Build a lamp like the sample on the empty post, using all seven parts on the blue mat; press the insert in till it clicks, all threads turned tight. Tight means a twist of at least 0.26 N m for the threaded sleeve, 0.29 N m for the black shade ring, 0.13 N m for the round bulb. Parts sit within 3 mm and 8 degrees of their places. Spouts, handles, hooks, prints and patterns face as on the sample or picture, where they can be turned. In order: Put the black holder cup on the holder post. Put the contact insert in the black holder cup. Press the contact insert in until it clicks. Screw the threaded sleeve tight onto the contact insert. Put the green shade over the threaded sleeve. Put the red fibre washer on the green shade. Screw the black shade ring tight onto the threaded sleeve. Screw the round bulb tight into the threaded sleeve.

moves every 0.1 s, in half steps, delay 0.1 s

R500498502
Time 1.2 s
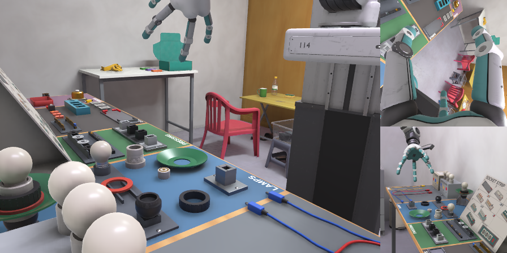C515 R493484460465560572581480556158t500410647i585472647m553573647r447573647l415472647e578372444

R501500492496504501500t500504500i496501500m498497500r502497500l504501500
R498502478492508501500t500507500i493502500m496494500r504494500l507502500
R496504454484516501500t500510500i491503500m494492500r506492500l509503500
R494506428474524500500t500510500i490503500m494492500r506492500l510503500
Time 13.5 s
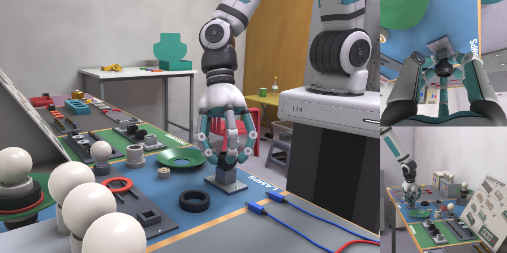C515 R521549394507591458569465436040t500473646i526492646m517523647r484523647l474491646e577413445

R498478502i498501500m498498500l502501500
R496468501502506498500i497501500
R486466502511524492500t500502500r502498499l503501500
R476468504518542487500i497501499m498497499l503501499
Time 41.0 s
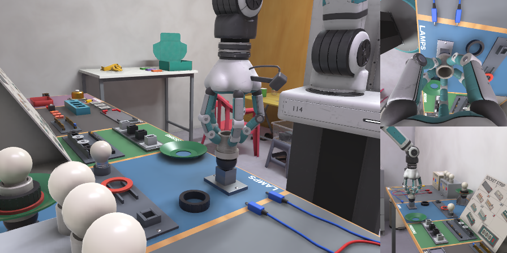C515 R522537393499600500412500547034t500478645i523492646m516522646r485522646l479493646e586411442

R500502500500606498500
R498502500500606500500
R498502500500606500500
R498502500500606500500
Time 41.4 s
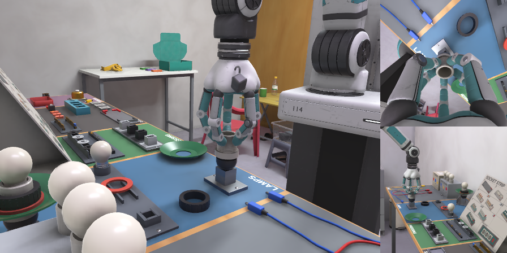C515 R522537392500600500461500592034t500478645i523492646m516522646r485522646l479493646e585412442

R498502500500608500500t501516491i478511487m484478485r515477484
R498502502500608500500
R498502502500604500500
R498502502500588500500
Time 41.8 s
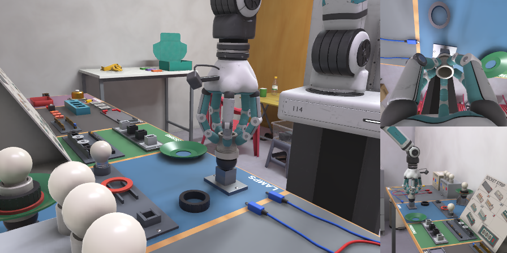C515 R522537392500600500536500593034t500478645i523493646m516522646r485522646l479493646e585412442

R498502502500570500500
R499502504500540500500
hold
R501502504500504500500
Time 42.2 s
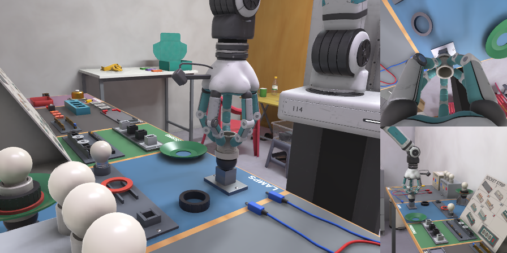C515 R521537392500600500564500577034t500478645i523493646m516522646r485522646l479492646e584412441

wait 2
R500500502t501512494i483508491m488483490r512482490l518509490
Rt500504498i494503497m496494497r504494497l507503497
R500498502t500499500i501500500m500500501r500500501l499500500
R501496504m500501500r500501500
Rt500499500
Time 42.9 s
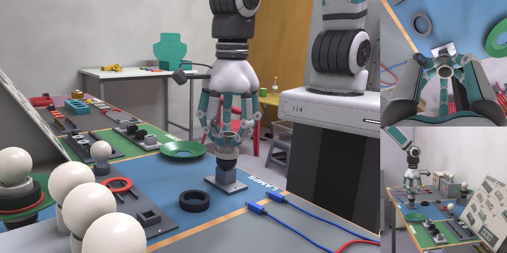C515 R521537392500600501565500576038t500477646i525492646m517524647r484523647l477492647e585412442

R500496502498494500500i500500499m500500499r500500499l500500499
R500496502498476500500t500497499i502499499m502502499r498501499l498499499
R501496504500452500500t500492500i506498500m504505500r496505500l492498500
R501498504500426500500i507498500m504505500r495505499l491498500
